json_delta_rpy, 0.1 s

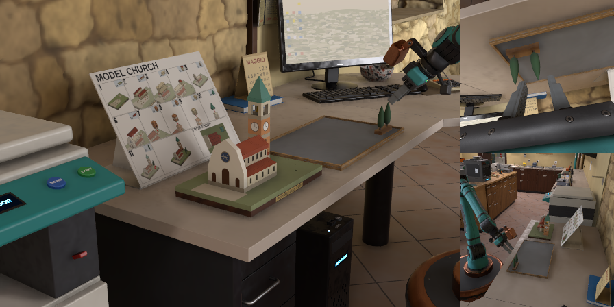R 278 -410 124, 56 -37 -75, 54 84 0, 35. Camera 693 1395 535, 4 -95 -31, -100 -4 -1

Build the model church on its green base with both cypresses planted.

{"arm": {"position": {"x": 4.9, "y": -3.3, "z": -6.4}}}
